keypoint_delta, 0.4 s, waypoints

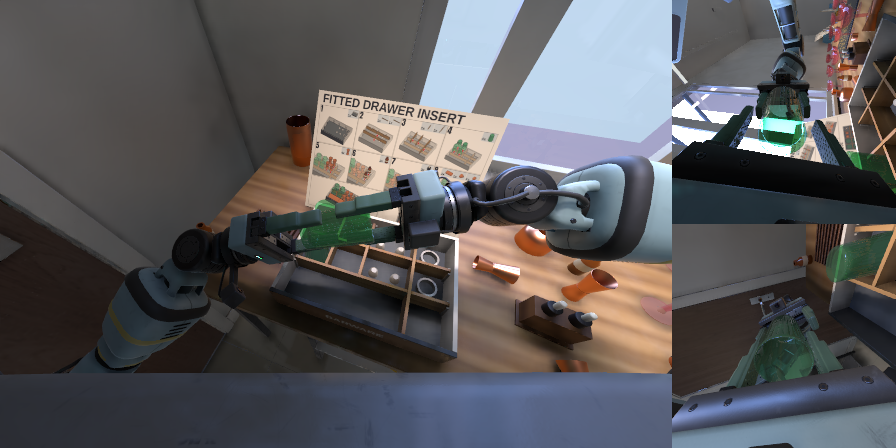R 20 260 201, -97 26 0, 26 97 1, 61. L -20 273 201, 96 -27 2, 25 93 26, 82. Base. Head 0 52. Camera 493, 0 79 62, 100 0 0

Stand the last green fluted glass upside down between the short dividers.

R500500500503510500498491499 L500500500489461489510540511 B500500500
